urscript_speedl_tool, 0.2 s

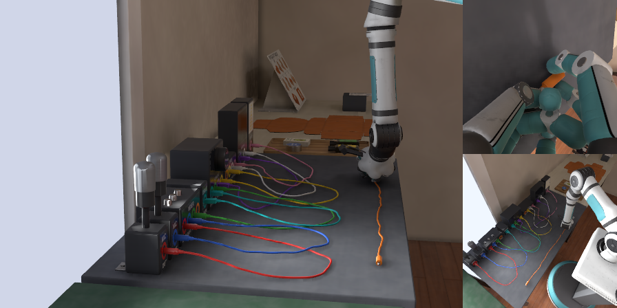R 406 519 2041, 2 66 75, 96 -23 18, 28, tips 0 20 125, 25 -8 146, 16 22 146, 17 -9 102, 23 9 78. Base. Camera 519, 0 21 98, 100 0 0

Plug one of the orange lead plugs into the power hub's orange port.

speedl(in_tool([0.000, 0.000, 0.000, 0.00, 0.00, 0.00]), a=5)
rq_move(189)
set_thumb([0.000, 0.000, 0.000])
set_index([0.000, 0.000, 0.000])
set_middle([0.000, 0.000, 0.000])
set_ring([0.000, 0.000, 0.000])
set_little([0.000, 0.000, 0.000])
set_base([0.000, 0.000, 0.00])
